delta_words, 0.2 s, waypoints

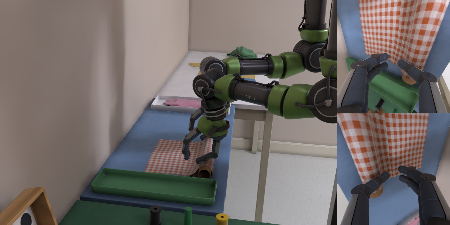R 111 536 1251, -44 90 7, -88 -44 14, 19, tips 0 -18 145, 12 18 146, -12 19 147. L 83 534 1069, -44 90 7, 88 44 -15, 19, tips 0 17 143, 12 -19 146, -12 -20 146. Base. Camera 1365, 0 34 94, 100 -1 0

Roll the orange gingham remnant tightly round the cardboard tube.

R up 2 tipaway 1 tipleft 8 open 18t500487501i500507500m500505500 L left 2 up 2 tipaway 1 tipleft 8 open 19t500515502i500495500m500494500 B500500500
